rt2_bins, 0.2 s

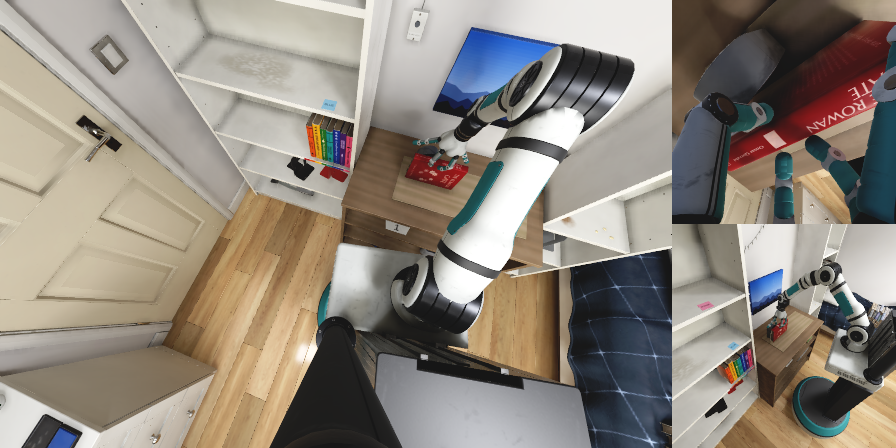R 621 -120 153, 3 14 -99, -98 18 0, 43, tips 0 -29 146, 113 -36 129, 17 24 147, -17 24 147, -109 -35 132. Base. Camera -1 195 905, 36 6 -93, 16 -99 0

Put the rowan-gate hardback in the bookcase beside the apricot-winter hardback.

0 127 120 121 128 128 128 185 128 128 128 128 128 128 128 128 128 128 128 128 128 128 128 128 128 128
